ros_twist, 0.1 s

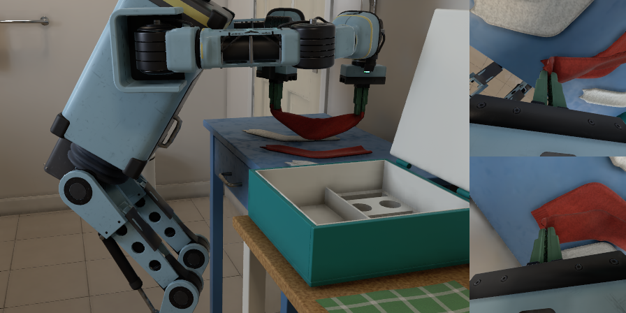R 562 28 267, -1 0 -100, -97 -24 1, 2. L 335 83 266, -1 1 -100, 75 -67 -1, 4. Base. Camera 303 -1464 559, -5 96 -28, 100 6 1

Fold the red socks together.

right_twist: {linear: {x: 0.016, y: -0.080, z: -0.041}, angular: {x: 0.01, y: 0.00, z: 0.51}}
right_gripper: {position: 0.000}
left_twist: {linear: {x: -0.013, y: -0.203, z: -0.037}, angular: {x: -0.02, y: 0.02, z: 0.56}}
left_gripper: {position: 0.006}
cmd_vel: {linear: {x: 0.000, y: 0.000}, angular: {z: 0.00}}
